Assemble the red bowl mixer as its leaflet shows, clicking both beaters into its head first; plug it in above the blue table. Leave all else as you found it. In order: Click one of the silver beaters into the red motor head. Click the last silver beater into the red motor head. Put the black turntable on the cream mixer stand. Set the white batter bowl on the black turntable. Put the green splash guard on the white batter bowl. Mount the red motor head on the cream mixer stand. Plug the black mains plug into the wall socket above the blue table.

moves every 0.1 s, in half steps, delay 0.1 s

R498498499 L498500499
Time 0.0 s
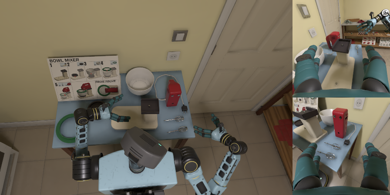C561 R592768360448544573582500557112t519434631i519566631m481566631r481434631e588790267 L478749371591522535534509406112t519566631i519434631m481434631r481566631e419802314

R498496499 L498496499
R498490499e500490500 L498490499e500490500
R498478499e500480500 L498478499e500480500
R500466497e498466499 L500466497e501466498
R500454497e500454500 L500454497e500456500
R500442497e503448500 L500442497e499446504
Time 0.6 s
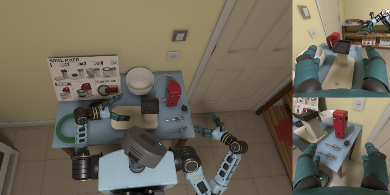C561 R592765360448544573582500557112t519434631i519566631m481566631r481434631e589787267 L478746371591522535534509406112t519566631i519434631m481434631r481566631e419800314

R498432499e507442504 L498432499e497440510
R498434499e506442502 L498434499e496440507
R498438499e502442501 L498440499e499442502
R498440499e502442501 L498440499e500442500
R498440499e500442500 L498440499e500442500
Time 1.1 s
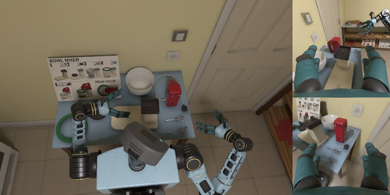C561 R592753360448544573582500557112t519434631i519566631m481566631r481434631e590776267 L478734371591522535534509406112t519566631i519434631m481434631r481566631e418788316

R498438499e500442500 L498440499e500442500
R498442499e498442499 L498444499e501444498
R498442499e500444500 L498442496e500444500
R500444497e498444499 L498444496e501446498
R500442497e500444500 L498442496e500444500
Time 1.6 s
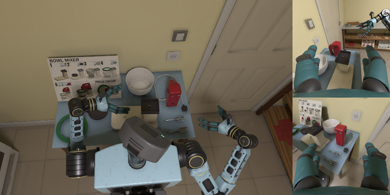C561 R592742360448544573582500557112t519434631i519566631m481566631r481434631e590764267 L478722371591522535534509406112t519566631i519434631m481434631r481566631e418776316

R500444497e498444499 L498444499e500444497
R498444499e498444499 L498444499e500444500
R498442499e500444500 L498442499e500444500
R497442497e500444500 L498442499e500444500
R497442497e500444500 L498442499e500444500
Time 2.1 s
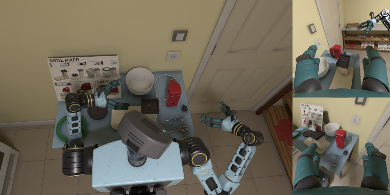C561 R592730360448544573582500557112t519434631i519566631m481566631r481434631e590753267 L478711371591522535534509406112t519566631i519434631m481434631r481566631e418765316

R498444499e498444499 L498446499e500444497
R498444499e498444499 L500444497e500444497
R498442499e500444500 L500444497e501444498
R500442497e500444500 L500442497e501444498
R500442497e500444500 L497444497e501444498
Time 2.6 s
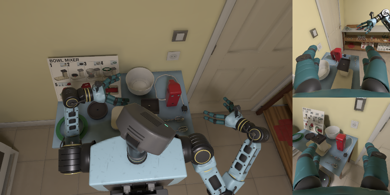C561 R592719360448544573582500557112t519434631i519566631m481566631r481434631e590742267 L478700371591522535534509406112t519566631i519434631m481434631r481566631e418754316

R500446497e496444499 L497446497e501446496
R498454499e491446495 L497454497e503450487
R497466497e491458495 L498466499e503460487
L498480499
hold
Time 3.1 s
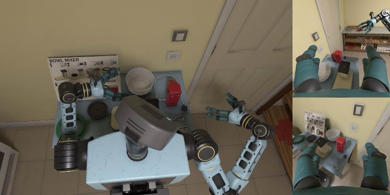C561 R592709360448544573582500557112t519434631i519566631m481566631r481434631e589731267 L478690371591522535534509406112t519566631i519434631m481434631r481566631e419743314

R498494499
hold
hold
hold
hold
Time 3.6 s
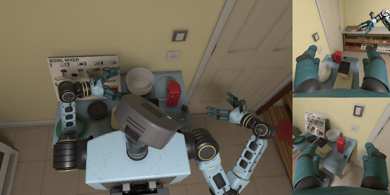C561 R592708360448544573582500557112t519434631i519566631m481566631r481434631e588730267 L478689371591522535534509406112t519566631i519434631m481434631r481566631e419742314

L501496496498500499500
L504492493495502493500
L512484489489506485500e499498502
L521472481478512474500e497496503
L529458475465518463500e495496506
L534444466451524452500e495496509
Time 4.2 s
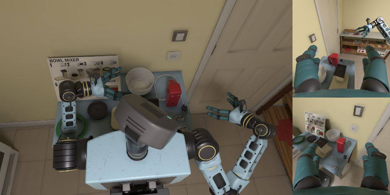C561 R592708360448544573582500557112t519434631i519566631m481566631r481434631e588730267 L480686369594517530530499405112t519566631i519434631m481434631r481566631e419742314

L534432458437532445500e497494510
L531418453420540436500e497494510
L524404452403550432500e497494513
L513394456384562427500e496494515
L497386466367574426500e496492515
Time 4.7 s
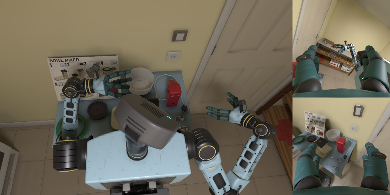C561 R592708360448544573582500557112t519434631i519566631m481566631r481434631e588729267 L487670360599487505497445416112t519566631i519434631m481434631r481566631e418740317

L482382485350588427500e497492516
L465384510336602432500e497490516
L454394543323618434500e497490519
L449412580311632437500e496490517
L454440618302646438500e495490519
